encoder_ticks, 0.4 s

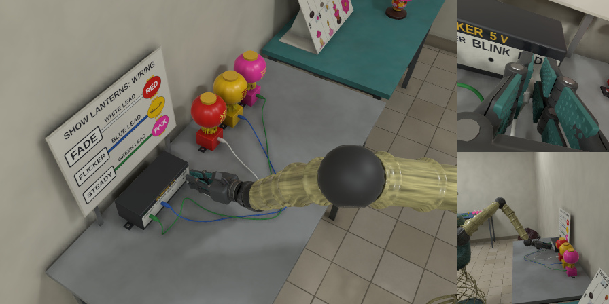R joints 118 -14 -28 110 20 47 -154, 848 -477 60, 80 -52 -31, -54 -84 -1, 12. Torso joints 569. Base. Camera 764 368 1142, -2 -66 -75, -100 1 1
3392,1893,1729,3296,2276,2584,301,12,569,0,0,2048

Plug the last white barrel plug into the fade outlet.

3386,1899,1723,3278,2273,2573,300,6,569,0,0,2048
